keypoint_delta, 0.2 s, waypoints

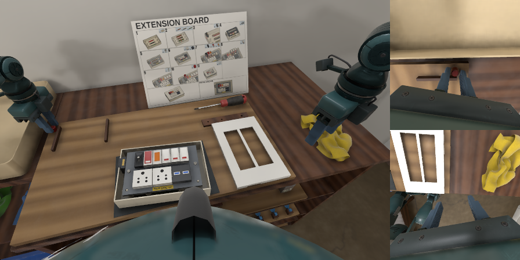R 300 345 291, 1 100 0, 87 0 49, 60. L -478 466 427, 1 100 -1, 2 1 100, 23. Base. Head 0 49. Camera 507, 0 75 66, 100 0 0

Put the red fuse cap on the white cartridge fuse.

R500500500500500500500500500 L500504499 B500500500 E500500
